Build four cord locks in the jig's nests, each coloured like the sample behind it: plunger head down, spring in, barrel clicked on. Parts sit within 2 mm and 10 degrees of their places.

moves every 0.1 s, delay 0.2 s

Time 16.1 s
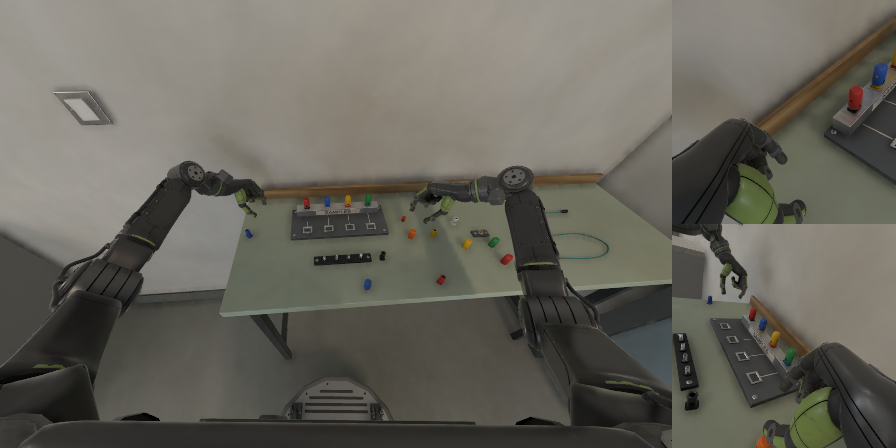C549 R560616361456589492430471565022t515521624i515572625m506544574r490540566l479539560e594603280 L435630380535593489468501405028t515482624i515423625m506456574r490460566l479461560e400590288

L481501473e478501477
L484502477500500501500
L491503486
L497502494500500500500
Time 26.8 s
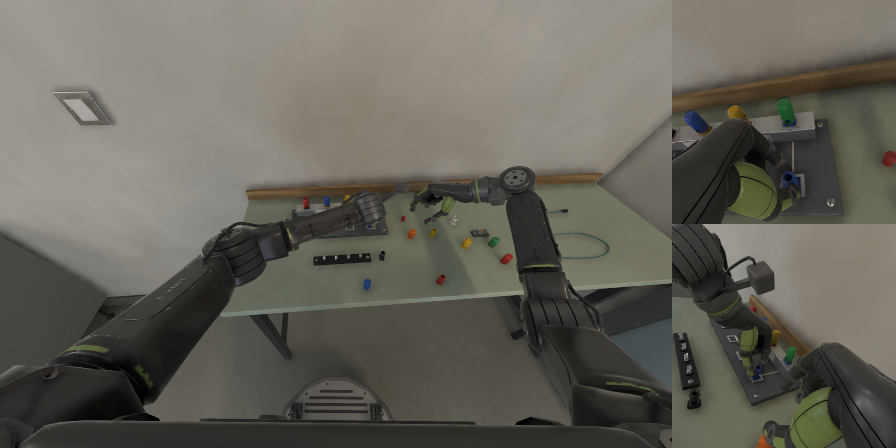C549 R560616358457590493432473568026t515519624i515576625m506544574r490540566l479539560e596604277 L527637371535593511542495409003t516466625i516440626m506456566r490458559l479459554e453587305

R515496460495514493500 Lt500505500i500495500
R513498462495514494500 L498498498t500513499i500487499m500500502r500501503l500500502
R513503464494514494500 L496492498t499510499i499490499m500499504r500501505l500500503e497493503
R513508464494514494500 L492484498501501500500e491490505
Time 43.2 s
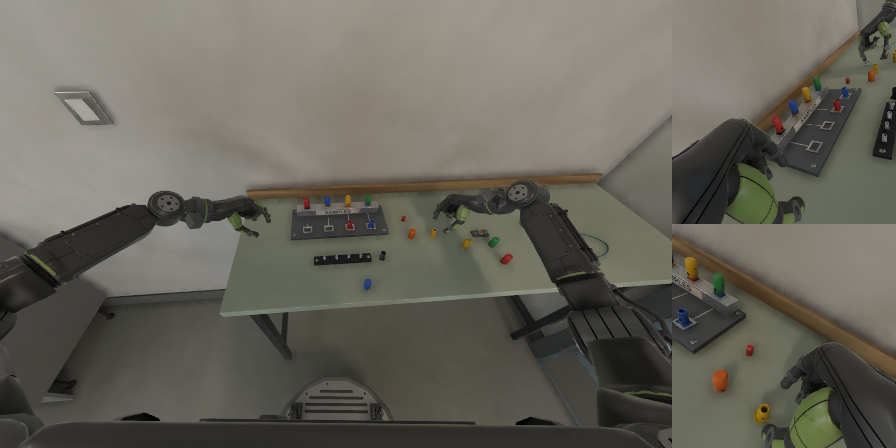C549 R581631366467594491472499596027t515517624i515576626m506543574r490540566l479539560e608596272 L445622354545589500442530424022t515479624i515427625m506456574r490460566l479461560e377574270

R498504498
R497509497t500505500i500494500
R496513497500500499500t500504500i500494500
R495515497t500504500i500494500
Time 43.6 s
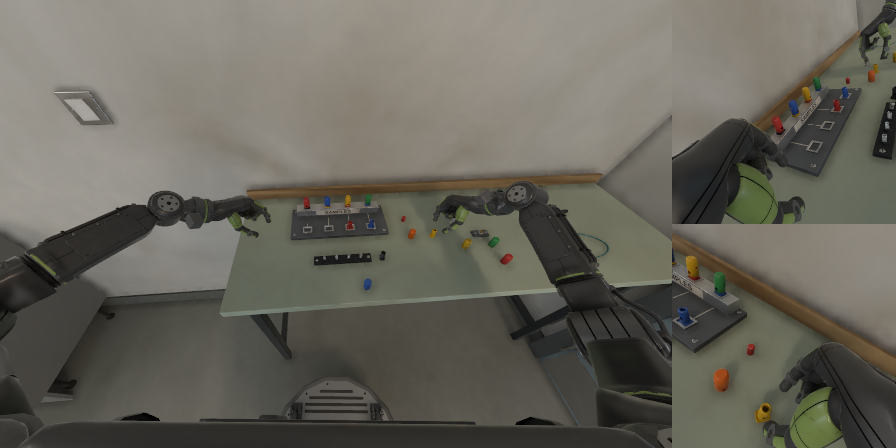C549 R580633365467594491472499596020t515522624i515570626m506543574r490540566l479539560e608597272 L445622354545589500442530424022t515479624i515427625m506456574r490460566l479461560e377574270

R495513498t499504500i500494500
R496508498t500504500i501494500
R498503498t500504500i501493500
Rt500505500i501493500
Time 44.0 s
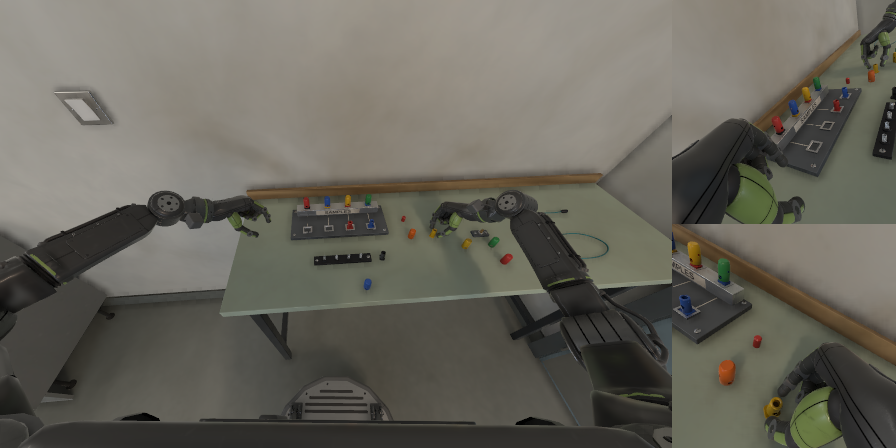C549 R579638365467594491472499596012t515527624i515563626m506543574r490540566l479539560e606600271 L445622354545589500442530424022t515479624i515427625m506456574r490460566l479461560e377574270

R500499499t500505500i500493500
Rt500505500i501493500
Rt500502499i500496498
Rt500506498i501493497m500500498r500501498l500500498
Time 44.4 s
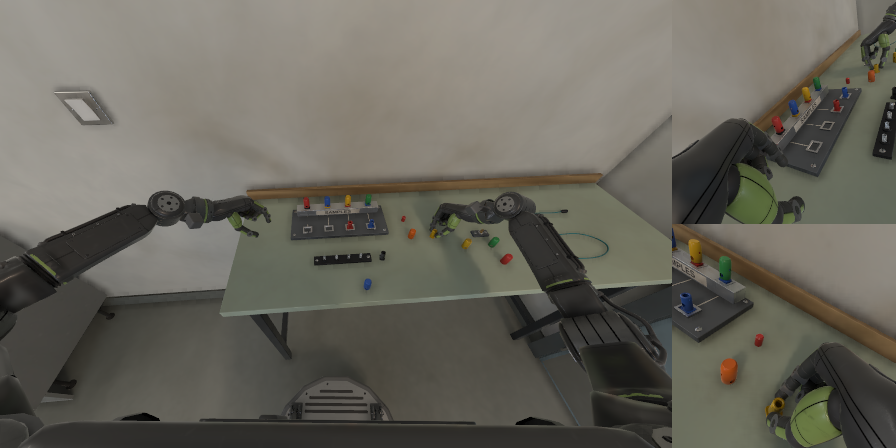C549 R578639365467594491472499596005t515531625i516557627m506543574r490540566l479539560e606600271 L445622354545589500442530424022t515479624i515427625m506456574r490460566l479461560e377574270

Rm500500497r500500497
Rt501509498i501493498m500500497r500500497l501500497
Rt501507498m500500497r500500497
Rm500500497r500500497l501500498
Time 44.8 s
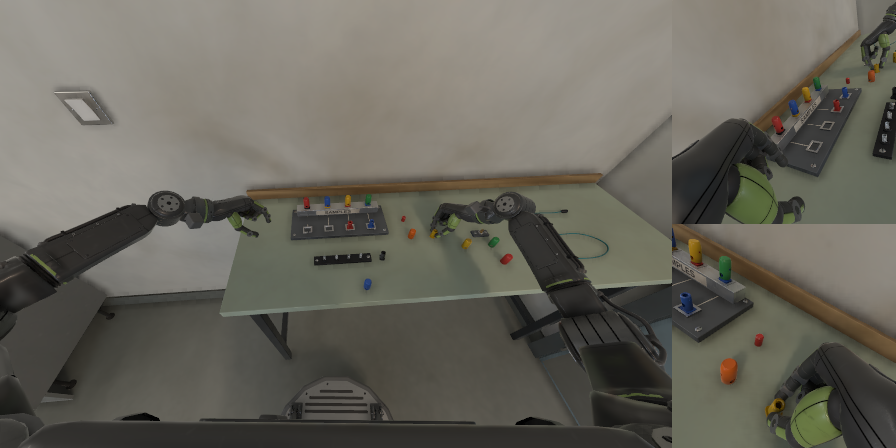C549 R578639365467594491472499596004t515531624i516556626m506543571r490540563l479539557e606600271 L445622354545589500442530424022t515479624i515427625m506456574r490460566l479461560e377574270

hold
Rt501507499m500500497r500501498l500501498
hold
hold
hold
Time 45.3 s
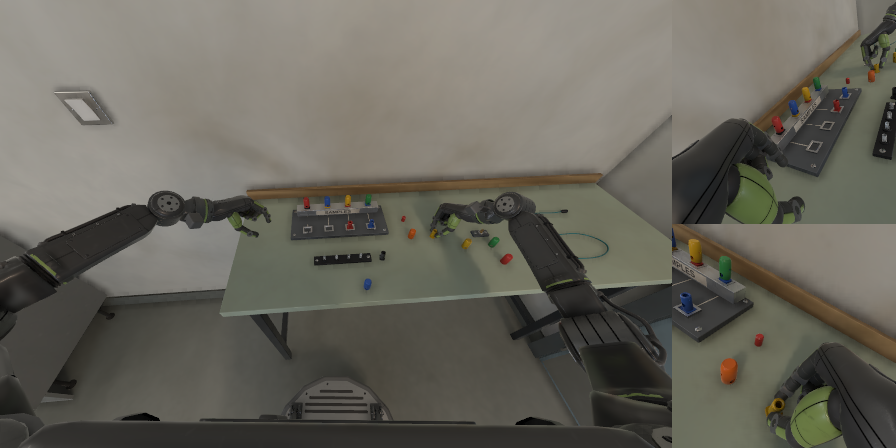C549 R578639365467594491472499596004t515531625i516556626m506544567r490541560l479540554e606600271 L445622354545589500442530424022t515479624i515427625m506456574r490460566l479461560e377574270

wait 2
R499491499
R498482499500501500500
R492471499500504500500
R483466500500507500500
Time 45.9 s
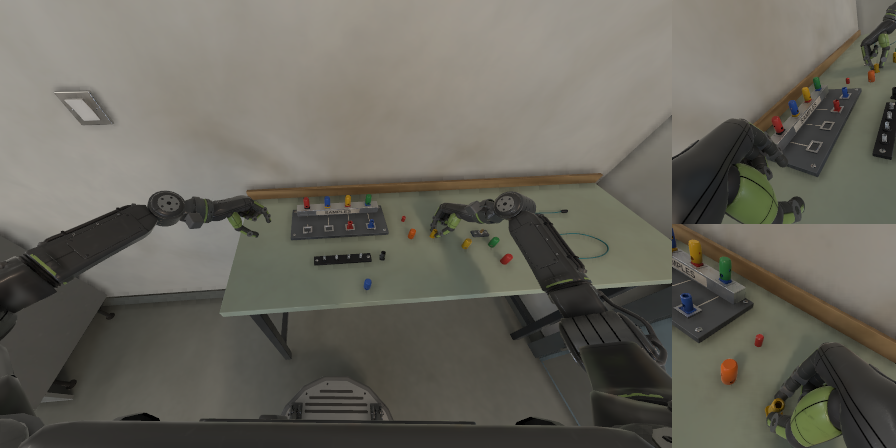C549 R578637365467594491472499596004t515531625i516556626m506544567r490541560l479540554e607599271 L445622354545589500442530424022t515479624i515427625m506456574r490460566l479461560e377574270

R474472500500510500500
R466483500500512500500
R457492501500513500500
R450497502500514501500
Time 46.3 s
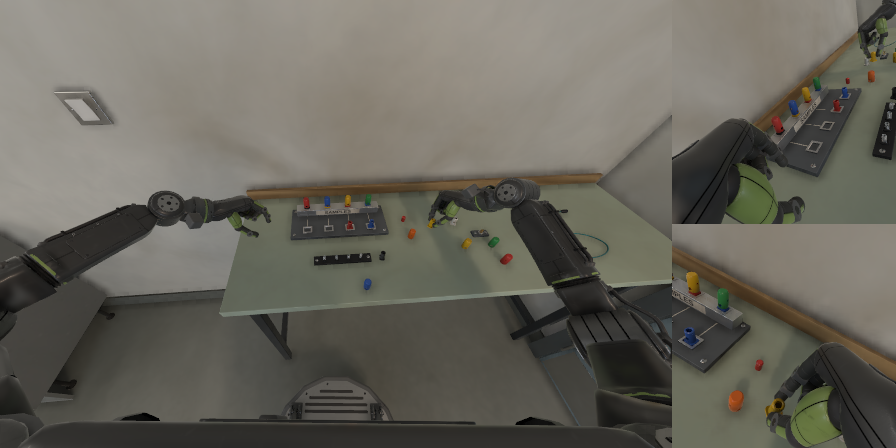C549 R570625365467594495484500599004t515531625i516556626m506544567r490541560l479540554e607598272 L445622354545589500442530424022t515479624i515427625m506456574r490460566l479461560e377574270

R447499502500514501500
R448499501500514500500
R448498501500514500500
R448499502500515500500
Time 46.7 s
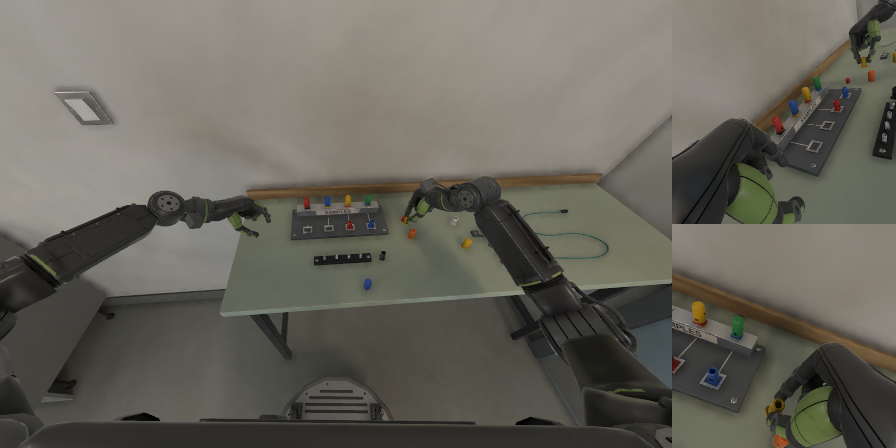C549 R548624366466594502504500600004t515531625i516556626m506544567r490541560l479540554e597604277 L445622354545589500442530424022t515479624i515427625m506456574r490460566l479461560e377574270

R448499502500515500500e459508519
R448499501500514500500
R449499501500514500500
R449499501500514500500
